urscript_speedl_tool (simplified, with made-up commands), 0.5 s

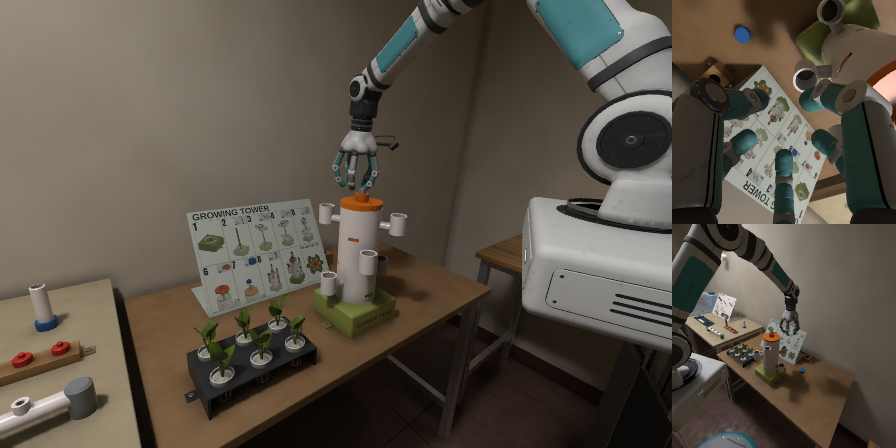R 63 149 892, -4 100 7, -78 1 -62, 54, tips 0 -35 147, 33 -11 146, 20 28 146, -21 28 147, -33 -11 146. Base. Camera 1254, 1 30 95, 100 -5 0

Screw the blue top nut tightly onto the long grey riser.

speedl(in_tool([-0.093, -0.101, 0.236, -0.02, 0.06, -0.60]), a=5)
rq_move(168)
set_thumb([0.000, 0.000, 0.000])
set_index([0.000, 0.000, 0.000])
set_middle([0.000, 0.000, 0.000])
set_ring([0.000, 0.000, 0.000])
set_little([0.000, 0.000, 0.000])
set_base([0.000, 0.000, 0.000])
